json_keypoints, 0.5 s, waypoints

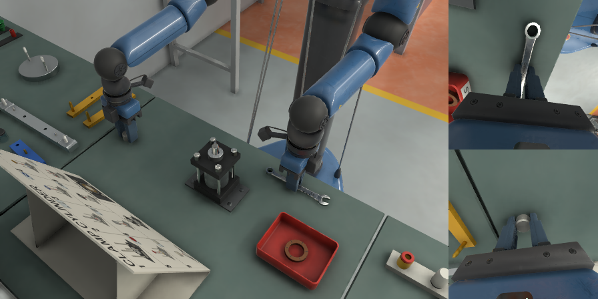R 554 -261 865, 3 0 -100, 0 100 0, 27. L 430 187 862, 0 0 -100, -100 0 0, 13. Base. Camera 977 389 1599, -54 -41 -74, -59 80 -1
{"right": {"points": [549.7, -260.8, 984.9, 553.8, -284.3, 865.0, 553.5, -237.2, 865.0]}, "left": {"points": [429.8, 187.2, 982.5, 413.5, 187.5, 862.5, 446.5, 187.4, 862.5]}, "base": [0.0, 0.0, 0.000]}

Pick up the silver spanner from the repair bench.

{"right": {"points": [549.7, -260.6, 984.9, 553.8, -270.8, 864.9, 553.7, -250.4, 864.9]}, "left": {"points": [427.2, 187.3, 1015.8, 420.0, 187.5, 895.6, 440.1, 187.5, 896.1]}, "base": [0.1, 0.0, 0.000]}
